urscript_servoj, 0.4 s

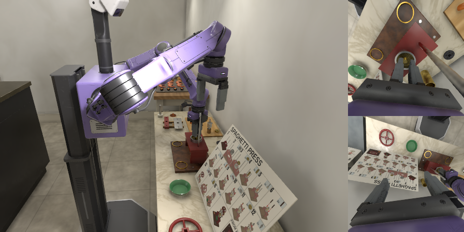R joints 148 59 60 99 -8 -137 65, 439 -312 412, 0 0 -100, -41 91 0, 94. L joints 120 0 53 88 -34 -69 25, 467 -41 138, 0 -1 -100, 88 48 0, 17. Torso joints 715. Base. Camera 229 -991 673, 12 90 -41, 99 -12 1
servoj([2.5818, 1.0353, 1.0552, 1.7358, -0.1325, -2.3904, 1.1366]) # right
rq_move(0) # right
servoj([2.0988, 0.0086, 0.9184, 1.5441, -0.5910, -1.2122, 0.4357]) # left
rq_move(208) # left
set_torso([0.715])
set_base([0.000, 0.000, 0.0000])

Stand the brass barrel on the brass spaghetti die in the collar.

servoj([2.5815, 1.0340, 1.0552, 1.7340, -0.1319, -2.3908, 1.1362]) # right
servoj([2.1303, 0.1379, 0.9747, 1.4424, -0.5781, -1.2339, 0.3366]) # left
rq_move(160) # left
